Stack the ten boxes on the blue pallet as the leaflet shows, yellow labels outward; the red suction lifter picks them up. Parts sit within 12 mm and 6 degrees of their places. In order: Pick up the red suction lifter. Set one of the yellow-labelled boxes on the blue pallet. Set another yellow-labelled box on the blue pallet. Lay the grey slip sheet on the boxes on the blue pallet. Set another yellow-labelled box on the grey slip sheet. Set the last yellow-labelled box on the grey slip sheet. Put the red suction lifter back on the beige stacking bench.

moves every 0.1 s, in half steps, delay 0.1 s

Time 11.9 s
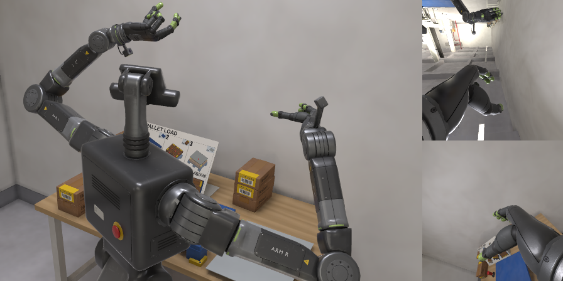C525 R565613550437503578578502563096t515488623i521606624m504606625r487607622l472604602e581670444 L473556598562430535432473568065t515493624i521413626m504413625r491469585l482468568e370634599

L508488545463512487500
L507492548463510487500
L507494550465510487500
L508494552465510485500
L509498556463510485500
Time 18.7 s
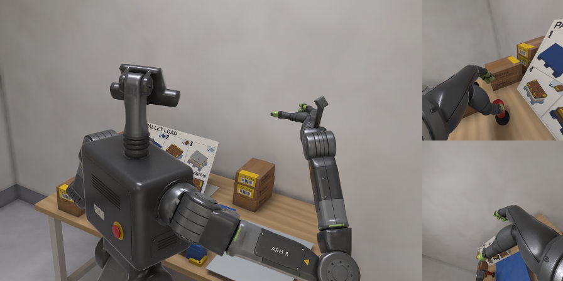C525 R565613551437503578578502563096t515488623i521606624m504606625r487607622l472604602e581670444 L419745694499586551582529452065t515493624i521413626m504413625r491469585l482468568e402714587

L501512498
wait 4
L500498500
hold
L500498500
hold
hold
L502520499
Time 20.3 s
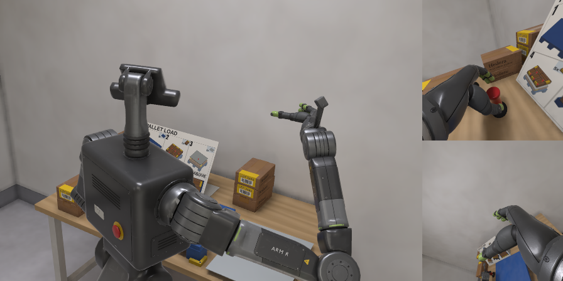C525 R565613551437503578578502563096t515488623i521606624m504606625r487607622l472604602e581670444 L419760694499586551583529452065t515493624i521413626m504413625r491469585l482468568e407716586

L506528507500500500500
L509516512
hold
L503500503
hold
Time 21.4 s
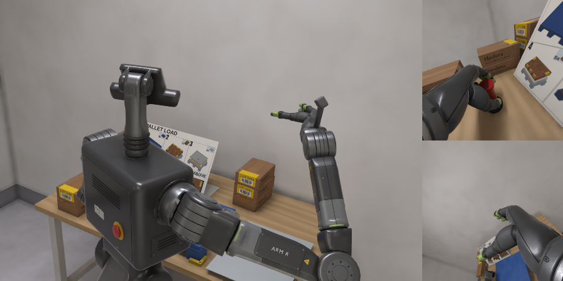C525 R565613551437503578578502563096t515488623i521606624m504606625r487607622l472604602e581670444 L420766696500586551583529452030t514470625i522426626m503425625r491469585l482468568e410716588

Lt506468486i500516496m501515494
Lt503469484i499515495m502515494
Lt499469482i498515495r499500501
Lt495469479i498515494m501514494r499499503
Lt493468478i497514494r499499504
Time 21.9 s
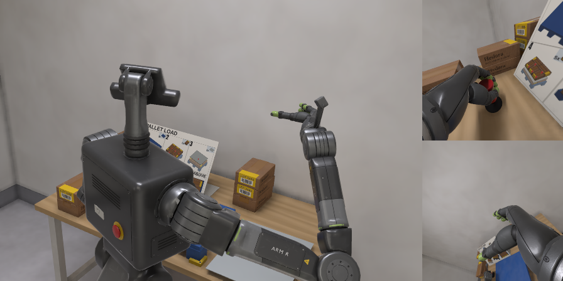C525 R565613551437503578578502563096t515488623i521606624m504606625r487607622l472604602e581670444 L420766696500586551583529452003t523453620i524438623m505431623r491470583l482468568e410716588

Lr500498505
Lm500515494r500497507
hold
hold
hold
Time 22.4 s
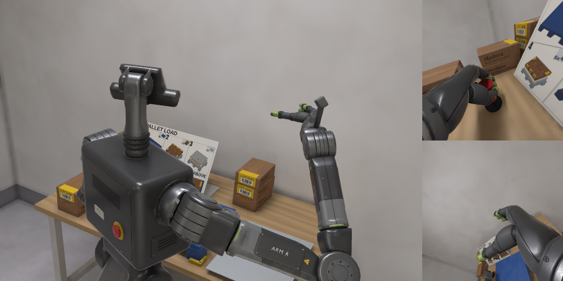C525 R565613551437503578578502563096t515488623i521606624m504606625r487607622l472604602e581670444 L420766696500586551583529452003t522452620i523438622m505430623r491470585l482468568e410716588

L502496499
L502492499
L499484498
L499472498
L499454498e482494503
L499436498e476490504
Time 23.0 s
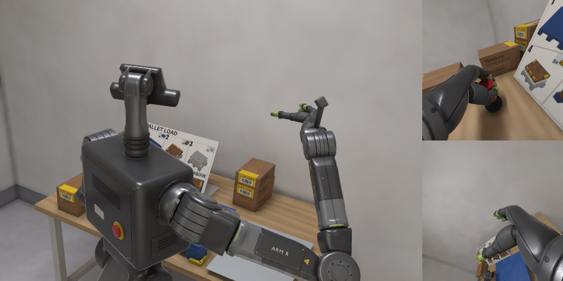C525 R565613551437503578578502563096t515488623i521606624m504606625r487607622l472604602e581670444 L420761696500586551583529452003t522452620i523438622m505430623r491470585l482468568e409716588

L500424500e477490506
L502426499e481490507
L501448498
L500472500
L500492500
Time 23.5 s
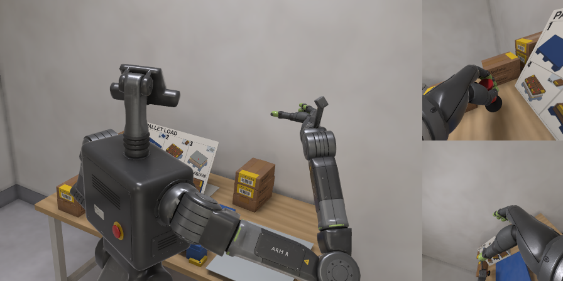C525 R565613551437503578578502563096t515488623i521606624m504606625r487607622l472604602e581670444 L420747696500586551583529452003t522452620i523438622m505430623r491470585l482468568e404714589

hold
hold
L488478493500494500500
L472456487500486500500
L455434479500478500500t497470479r500499500
L446426475500474500500t495470479r499498500
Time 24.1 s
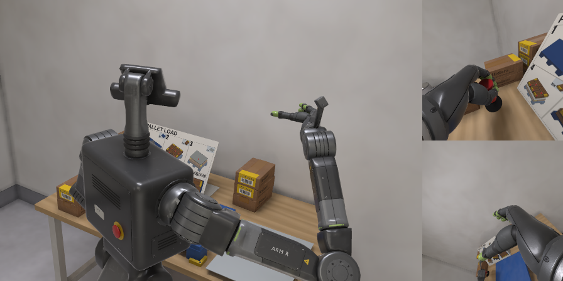C525 R565613551437503578578502563096t515488623i521606624m504606625r487607622l472604602e581670444 L417742694497586551586529457003t522452620i523438622m505430623r491470585l482468568e403713588

L434426472502470501500t494470479
L429438470502466501500t493470479r499497503e482490503
L425460467501464502500t493470478r499497505
L423478467500462500500r500497508
L423492467500462500500
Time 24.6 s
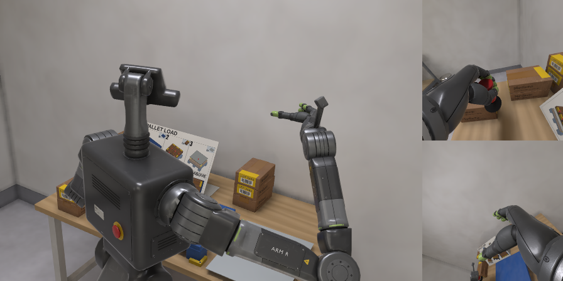C525 R565613551437503578578502563096t515488623i521606624m504606625r487607622l472604602e581670444 L399728686482585549594529482003t522451620i522437622m505430623r491469582l482468568e399712588

L423496467501464502500
L425500467501464502500e489496497
L425498467501464502500
L437496474501468502500
L453498480500476500500
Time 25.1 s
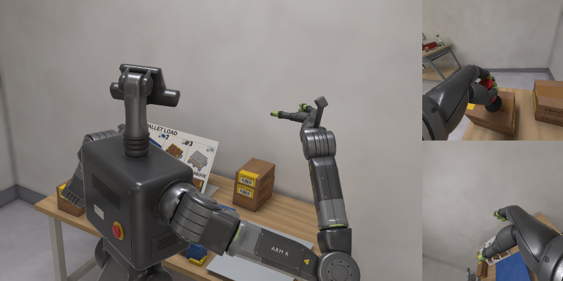C525 R565613551437503578578502563096t515488623i521606624m504606625r487607622l472604602e581670444 L380728678468585542595530512003t522451619i522437622m505430623r491470584l482468568e397712587

L474496488
L490496494500496500500
hold
hold
L502512499501500502500
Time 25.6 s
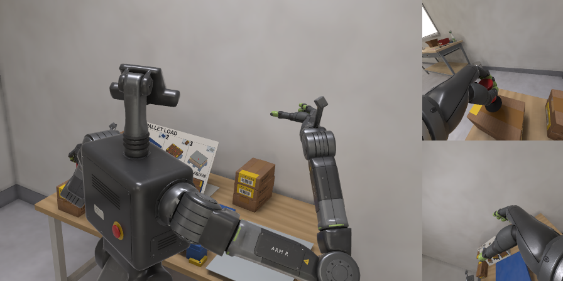C525 R565613551437503578578502563096t515488623i521606624m504606625r487607622l472604602e581670444 L374728675465585539593530520003t522451619i522437622m505430623r491470584l482468568e397712587

L502528499
L504538499501500502500
L502534499
L501528498501500502500
L501524498
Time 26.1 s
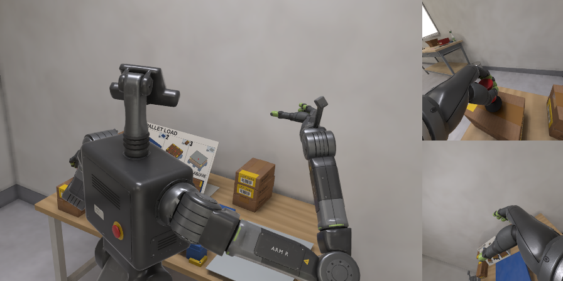C525 R565613551437503578578502563096t515488623i521606624m504606625r487607622l472604602e581670444 L374736675463585539593531520003t522451619i523437622m505430623r491470584l482468568e399713585

L499514498501502498500
L498506499502502493500
L495506497500500492500
L495504497500500494500e491498498
L498494499499500498500
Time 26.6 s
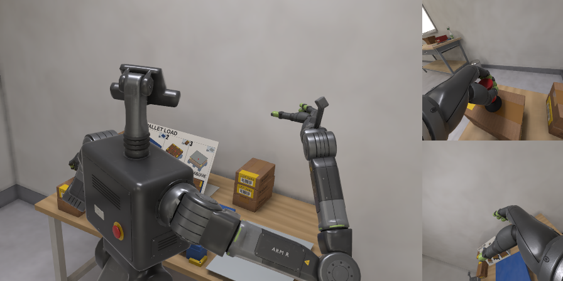C525 R565613550437503578578502563096t515488623i521606624m504606625r487607622l472604602e581670444 L374737675467585540594527520002t522450619i523437622m505430623r491470584l482468568e398714584

L500480500
L502460499499500502500
L504438499501500504500
L505434496
L503438497501500502500
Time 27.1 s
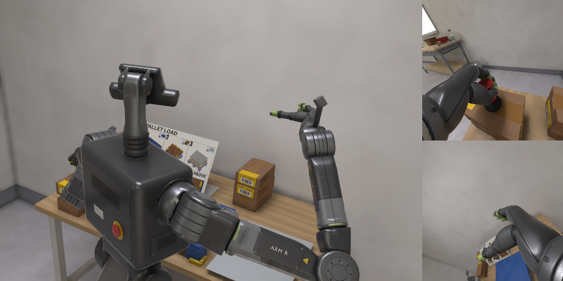C525 R565613551437503578578502563096t515488623i521606624m504606625r487607622l472604602e581670444 L374729675465585540594529520002t522451619i523437622m505430623r492470584l482468568e397712586

L501458498
hold
L502494499
hold
hold
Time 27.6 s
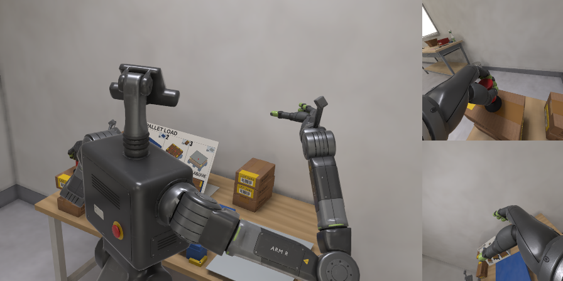C525 R565613551437503578578502563096t515488623i521606624m504606625r487607622l472604602e581670444 L374725675465585540594529520002t522451619i523437622m505430623r492470584l482468568e396711587

hold
hold
L503492495
hold
hold
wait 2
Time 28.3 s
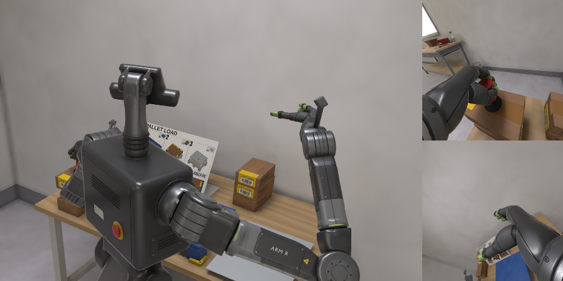C525 R565613551437503578578502563096t515488623i521606624m504606625r487607622l472604602e580670444 L374724675465585540594529520002t522451619i523437622m505430623r492470584l482468568e396711587

L515494494498510501500
L528494490498520501500e484504479
L544494486500530500500e478508467
L551492482500536500500e477510461
L555494481500540500500e476510457
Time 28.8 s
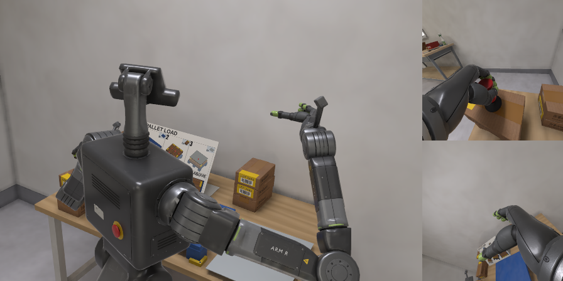C525 R565613551437503578578502563096t515488623i521606624m504606625r487607622l472604602e580670444 L382724674473585545596529502002t522451619i523437622m505430624r492470584l482468568e393713581

L555494481500542500500e474508457
L553496481499540498500e474504459
L553494481499540498500e473502464
L553494481500540500500e473498464
L553494481500542500500e472496466
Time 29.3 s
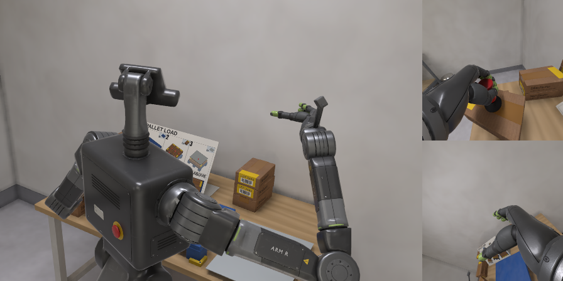C525 R565613551437503578578502563096t515488623i521606624m504606625r487607622l472604602e581670444 L396724670491585552591529469002t522451619i523437622m505430624r492470584l482468568e387714571

L553494481500542500500e471492469
L553494481500540500500e469490471
L553494481500540500500e470486473
L553494481498542501500e470484475
L550494480498542501500e469480477
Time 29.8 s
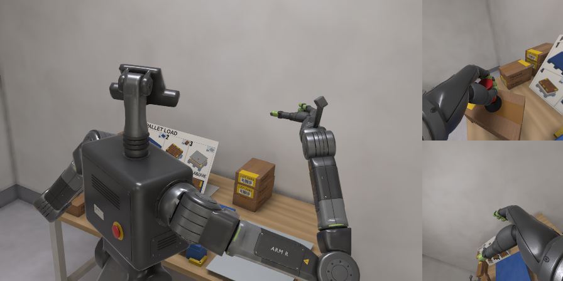C525 R565613551437503578578502563096t515488623i521606624m504606625r487607622l472604602e581670444 L410725666510585551574528439002t522451619i523437622m505430624r492470584l482468568e380711563

L549494480500540500500e466478482
L551494482499540498500e465474487
L551496482499540498500e466472491
L551494482500542500500e467468494
L549496482500542500500e467466501
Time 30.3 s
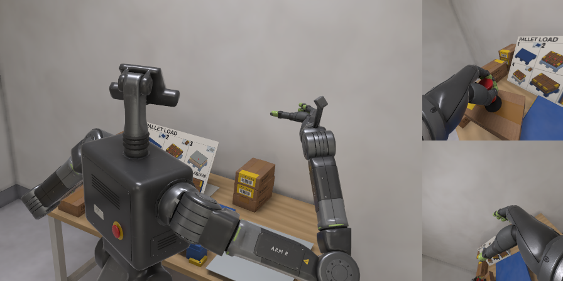C525 R565613551437503578578502563096t515488623i521606624m504606625r487607622l472604602e581670444 L423725662528585545548528417002t522450619i523437622m505429624r492470584l482468568e373705560

L549494482500542500500e467462507
L547494483500540500500e468460513
L547494483500540500500e470456519
L547494483500540500500e471450524
L547494483500540500500e473446530
